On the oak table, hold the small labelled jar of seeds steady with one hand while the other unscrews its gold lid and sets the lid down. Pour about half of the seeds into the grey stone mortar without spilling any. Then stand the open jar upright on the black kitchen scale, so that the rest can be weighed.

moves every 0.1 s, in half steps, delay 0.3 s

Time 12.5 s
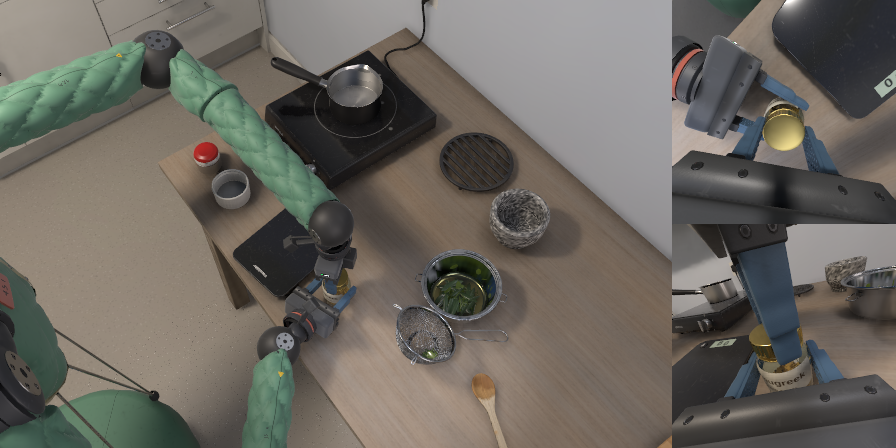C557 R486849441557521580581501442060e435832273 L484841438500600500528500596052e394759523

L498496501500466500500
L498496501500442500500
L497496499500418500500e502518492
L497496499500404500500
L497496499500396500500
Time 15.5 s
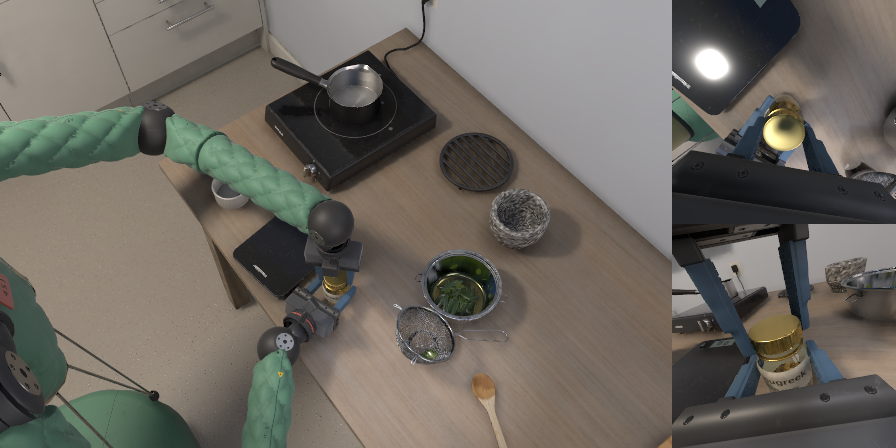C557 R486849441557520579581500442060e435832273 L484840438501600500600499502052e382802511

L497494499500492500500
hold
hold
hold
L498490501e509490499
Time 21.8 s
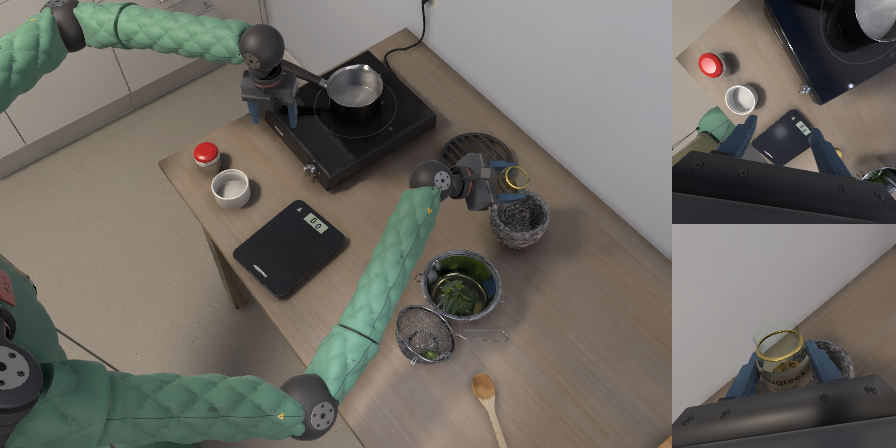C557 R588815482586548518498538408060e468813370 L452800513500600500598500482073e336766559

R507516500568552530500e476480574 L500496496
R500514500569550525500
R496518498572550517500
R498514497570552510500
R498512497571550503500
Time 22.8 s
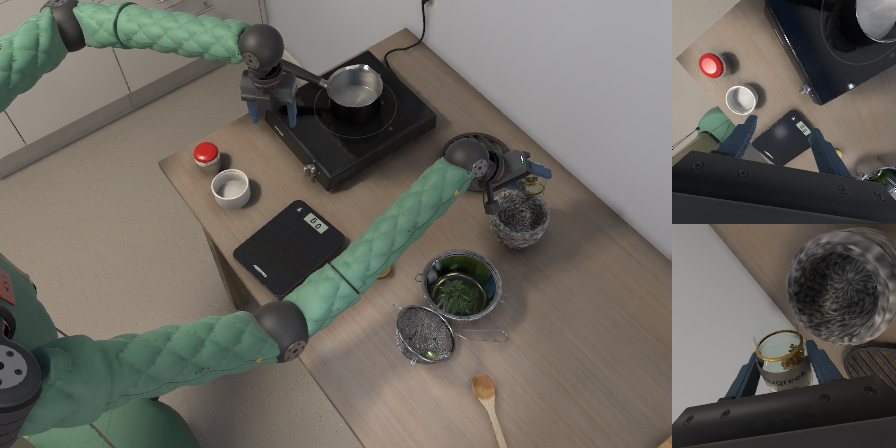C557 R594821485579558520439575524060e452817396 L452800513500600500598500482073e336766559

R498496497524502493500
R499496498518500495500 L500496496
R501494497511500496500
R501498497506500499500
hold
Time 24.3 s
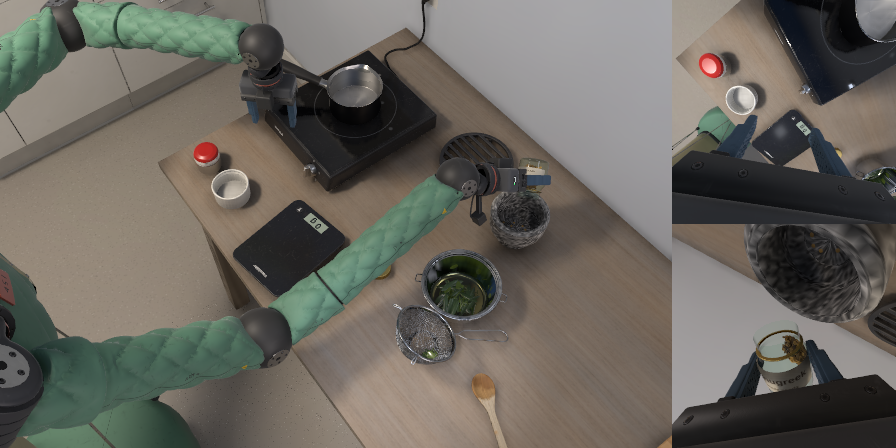C557 R594821485585544529448566554060e447822395 L452800513500600500598500482073e336766559

hold
R496500498503500498500
R496506498506500499500
R496512498510500497500
R495510499511500496500
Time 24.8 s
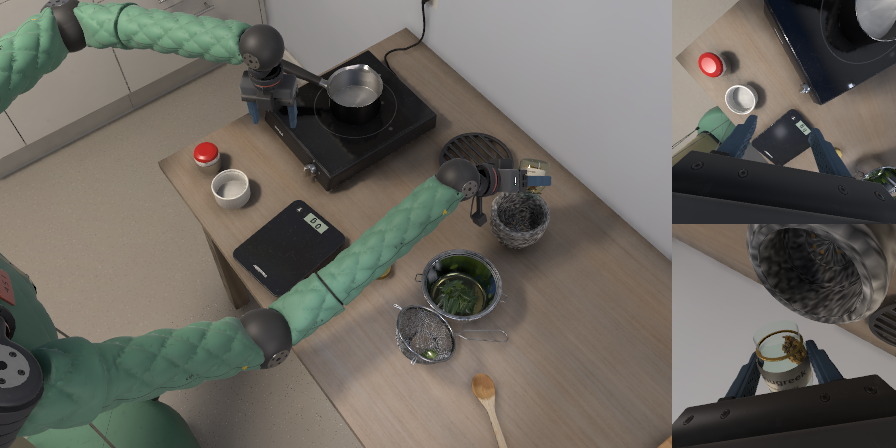C557 R594822485585543530448565555060e446823395 L452800513500600500598500482073e336766559

R495508499512500498500
R496502498512500498500
R498498497508500498500
R498498497503500498500
hold
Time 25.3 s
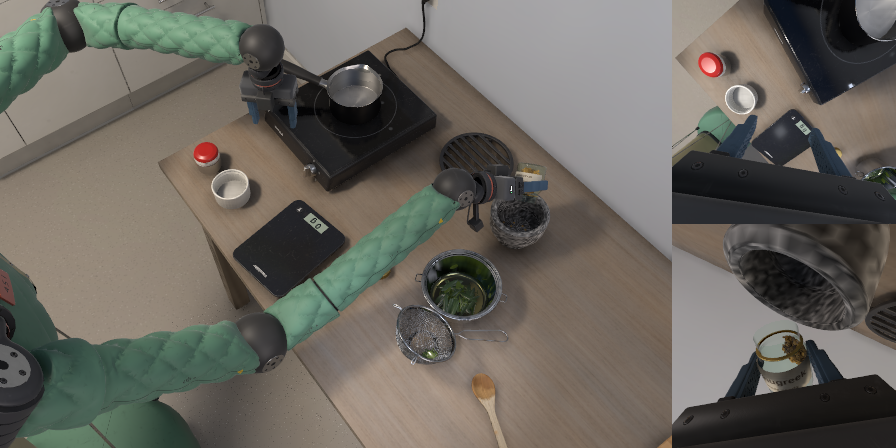C557 R593824485586538533449561561060e444826394 L452800513500600500598500482073e336766558

hold
hold
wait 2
R501494497506500499500
R501494497510500497500
R498496497502500499500
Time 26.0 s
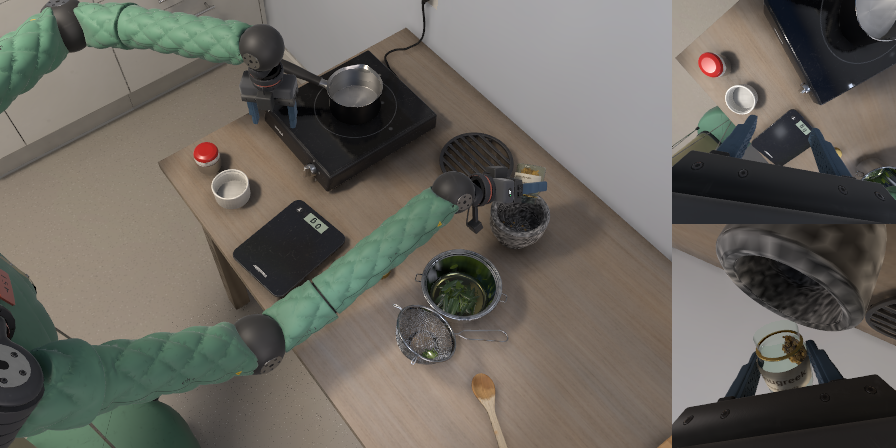C557 R593824485586537534450560562060e443827394 L452800513500600500598500482073e336766558

R498496497494500501500
R500494496492500502500
R500496496
hold
hold
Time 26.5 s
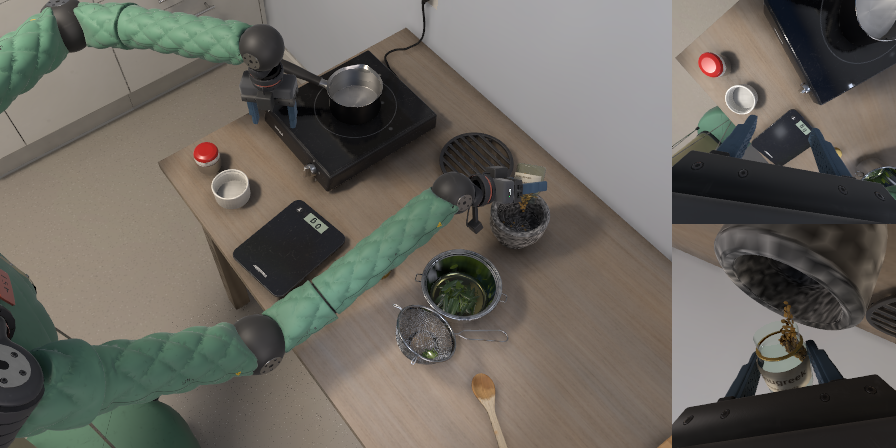C557 R593824485586537534450561562060e443826394 L452800513500600500598500482073e336766558

hold
hold
hold
hold
hold
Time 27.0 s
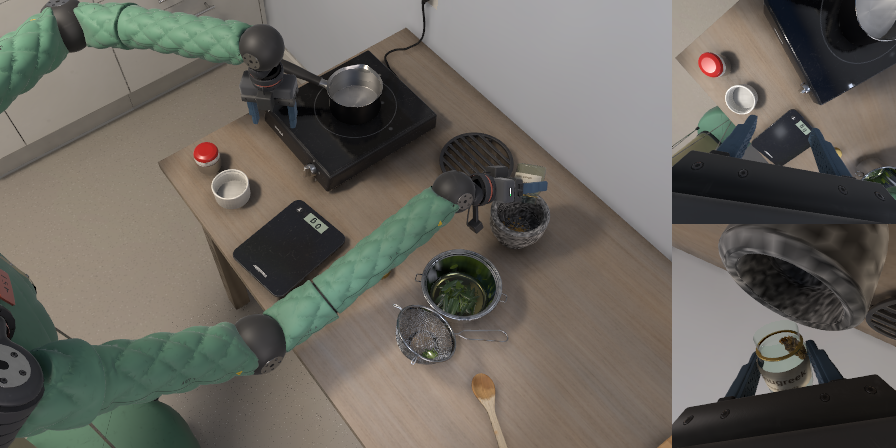C557 R593824485586537534450561561060e443826394 L452800513500600500598500482073e336766558

hold
hold
R499496498498498501500
R499494498494496501500
R498486497479488503500
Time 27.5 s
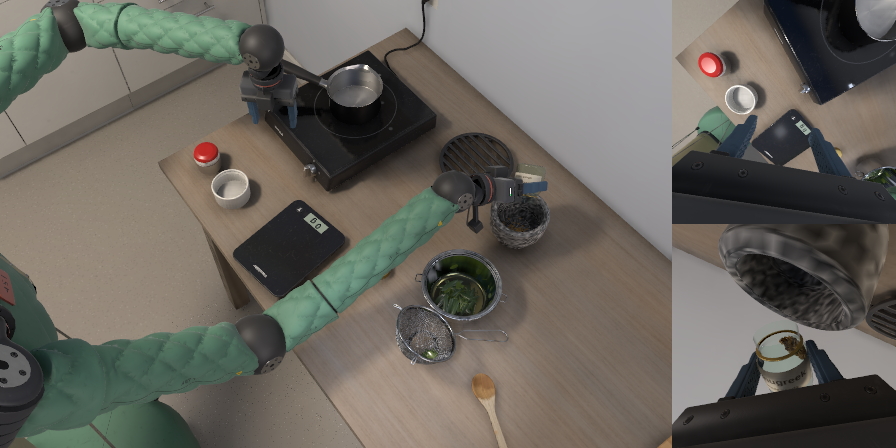C557 R593824485586538534449561561060e443826394 L452800513500600500598500482073e336766558

R498478497463478507500
R497472495445466509500
R499470494429458504500e576434480
R499472494421454499500e574428488
R498472497417450492500e568426491
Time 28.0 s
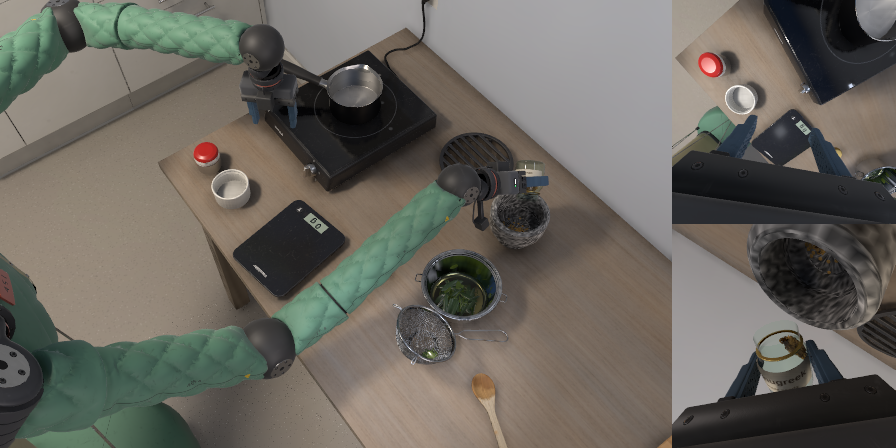C557 R592821485579550535439572534060e452821388 L452800513500600500598500482073e336766558

R497480495417448483500e559436489
R496488493420448477500
R488492491421448467500
R476490491426446459500
R458492492431442452500
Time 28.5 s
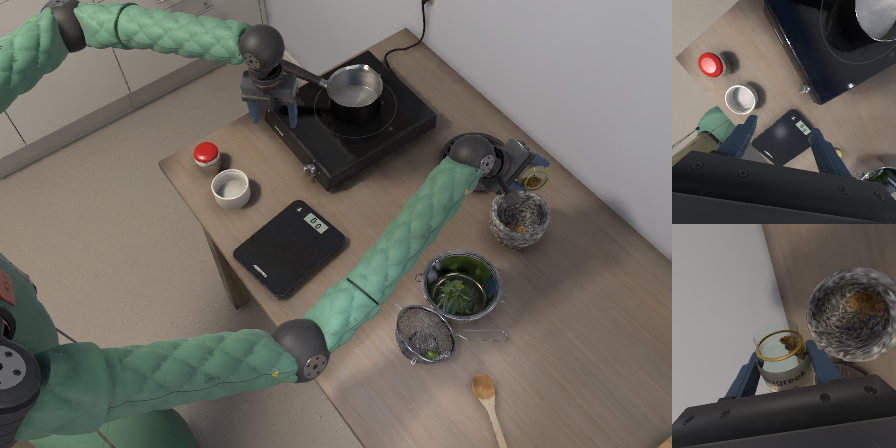C557 R592816485572565523452571449060e467808381 L452800513500600500598500482073e336766559

R440492493436438445500
R419492491446436439500
R400492490457436437500
R380492488471442445500
R367492489482448457500e490522390
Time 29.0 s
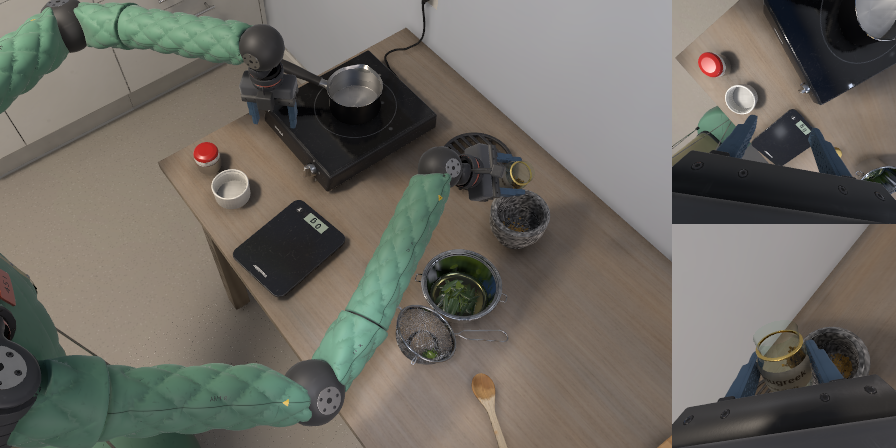C557 R576815483586539533526523406060e473812356 L452800513500600500598500482073e336766559

R362494489491460473500
R363496486498470488500
R360496486501474495500
R359496484502476499500
R359496484503478501500
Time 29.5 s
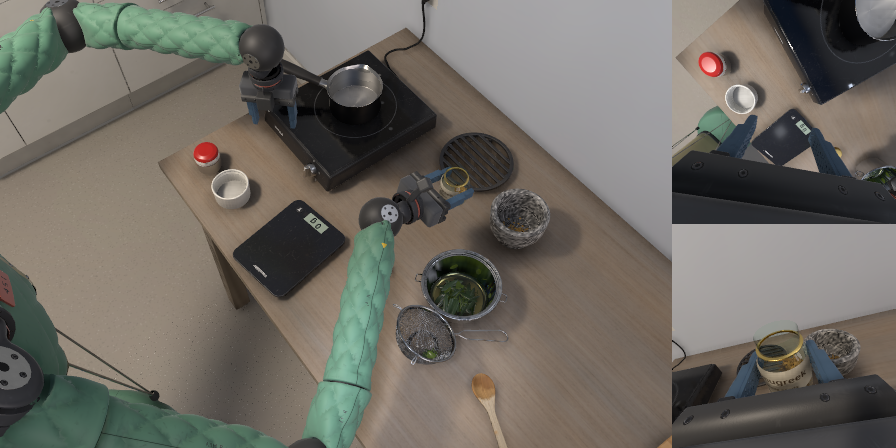C557 R541814479576521561563499422060e470817325 L452800513500600500598500482073e336766559

R358498485503478501500e480516456
R357506483503478501500e474520459
R359514484501478502500e472520463
R362526485501478502500
R365536485503478501500
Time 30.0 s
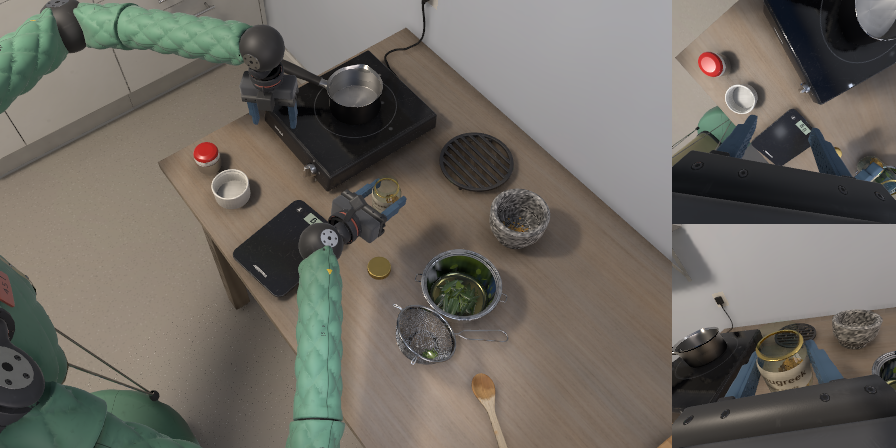C557 R507815475564521574576499435060e465821309 L452800513500600500598500482073e337767558

R368542486503478501500
R375544487503480501500
R395546486501482502500
R413546490500484500500
R433544492500486500500
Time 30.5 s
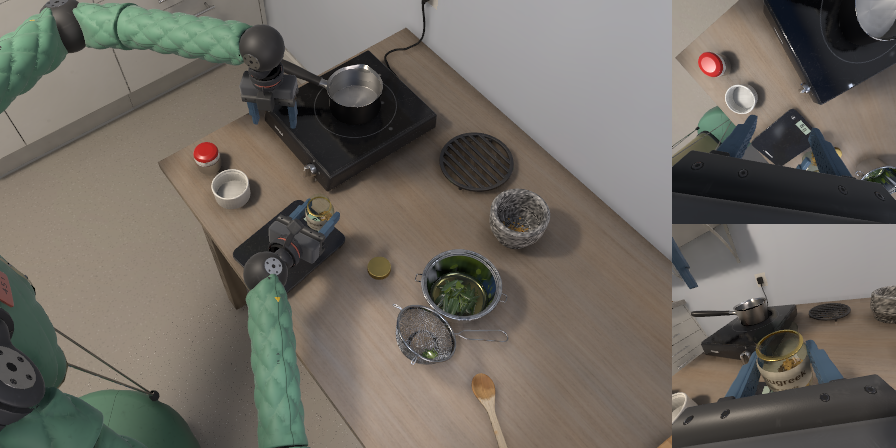C557 R469827471547520586588500452060e455827299 L452800513500600500598500482073e337766558

R450544494501490502500
R472538495503494501500e475522496
R485534497500496500500e477522500
R495522499e488512502
R497516499e494506506
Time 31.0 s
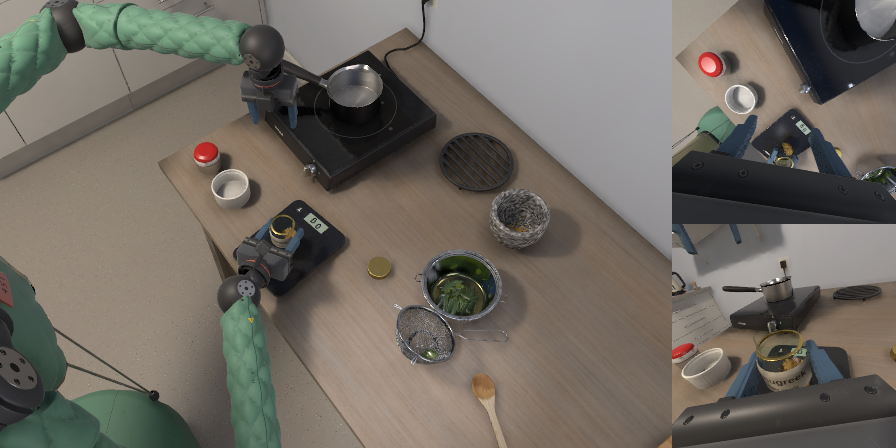C557 R455840469538520590592500461060e448833295 L452800513500600500598500482073e337767558

R497514499e494506506
R497512499e494506506
R499508498e499504505
R499504498e501504506
R499502498e501502506
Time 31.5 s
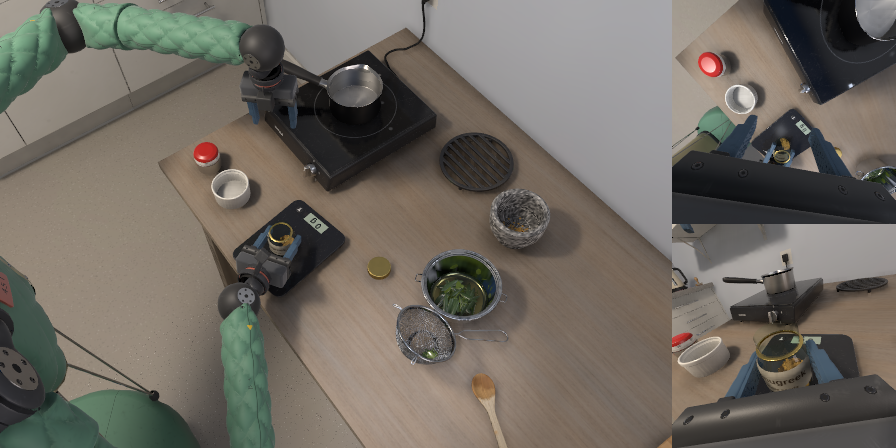C557 R455844469538521590592500461060e444835294 L452800513500600500598500482073e337766558

Re502500508
hold
hold
R499498498500500500500
hold
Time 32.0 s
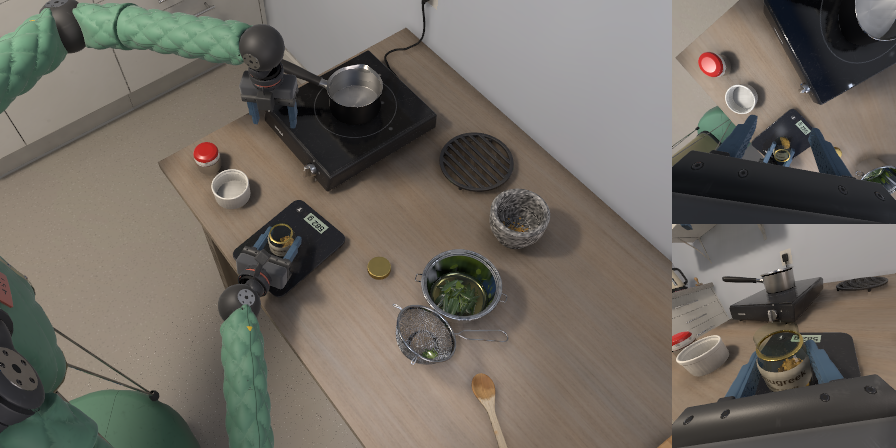C557 R455845469538520590592500461060e444836294 L452800513500600500598500482073e337767558

hold
hold
R499496498
hold
hold
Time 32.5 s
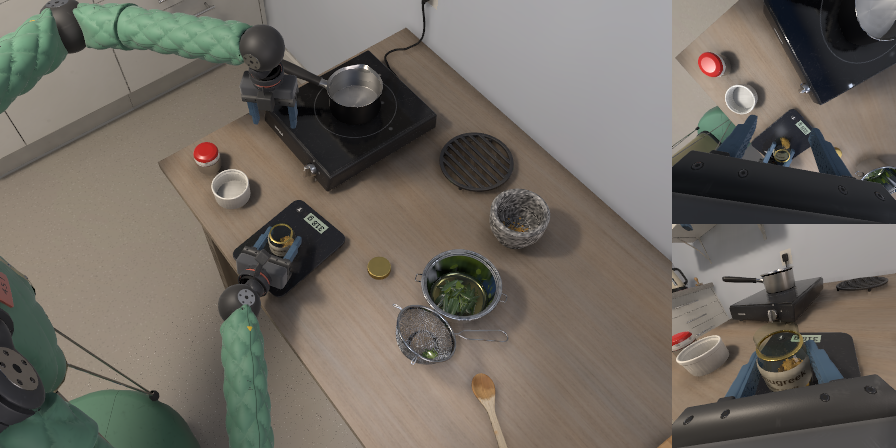C557 R455845469538520590592500461060e444836294 L452800513500600500598500482073e337767558

hold
R497496499500500500531
hold
hold
hold
